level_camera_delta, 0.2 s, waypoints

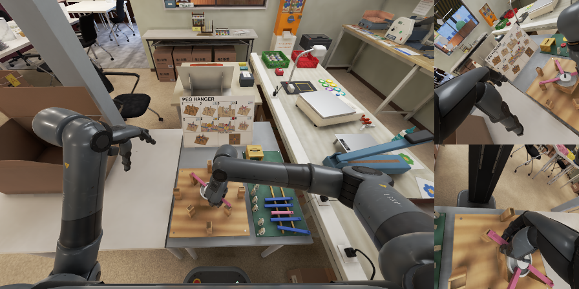R 17 647 276, 19 96 21, -59 28 -75, 7, tips 17 35 124, 25 59 125, 6 59 125, -14 42 56. L -254 417 331, -1 100 -1, -33 -1 -94, 96, tips 17 13 122, 29 -106 123, 6 -107 125, -18 -107 121. Base. Head 0 49. Camera 759, 0 75 66, 100 0 0

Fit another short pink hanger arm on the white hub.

R500512499496504503493t501510497i500495499m500495498r500500500 L500500500 B500500500
